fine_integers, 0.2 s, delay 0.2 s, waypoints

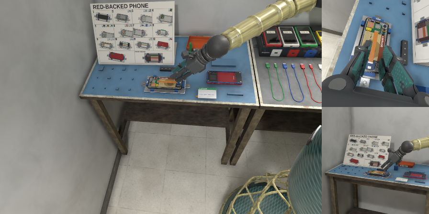R 740 -75 892, 58 38 -72, 55 -83 1, 26. Base. Camera 271 425 1585, 46 -37 -81, -72 -69 -9
73968,-7499,89220,-26150,-7933,-10574,2563,0,0,0

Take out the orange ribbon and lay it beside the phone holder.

74674,-6880,88845,-25647,-7753,-11327,2559,23,0,0
